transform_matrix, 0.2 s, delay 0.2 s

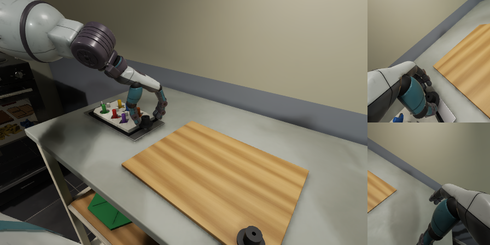R 383 -622 232, 1 0 -100, 94 -34 0, 119, tips 21 -14 152, 30 130 154, 6 130 155. L 675 -14 53, 0 0 -100, -82 58 0, 52, tips 22 -22 153, 33 -94 154, 9 -94 154. Camera 175 -281 362, 83 24 -51, 29 -96 3
right matrix: 0.343 0.939 0.006 0.383 0.939 -0.343 0.004 -0.622 0.006 0.004 -1.000 0.232; gripper: 0.119; thumb: 0.021 -0.014 0.152; index: 0.030 0.130 0.154; middle: 0.006 0.130 0.155
left matrix: -0.576 -0.818 0.003 0.675 -0.818 0.576 0.000 -0.014 -0.002 -0.002 -1.000 0.053; gripper: 0.052; thumb: 0.022 -0.022 0.153; index: 0.033 -0.094 0.154; middle: 0.009 -0.094 0.154

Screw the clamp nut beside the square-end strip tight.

right matrix: 0.343 0.939 0.006 0.383 0.939 -0.343 0.004 -0.623 0.006 0.004 -1.000 0.231
left matrix: -0.575 -0.818 0.002 0.672 -0.818 0.575 0.003 -0.012 -0.003 0.000 -1.000 0.053; gripper: 0.044; thumb: 0.022 -0.027 0.153; index: 0.033 -0.090 0.154; middle: 0.009 -0.089 0.154
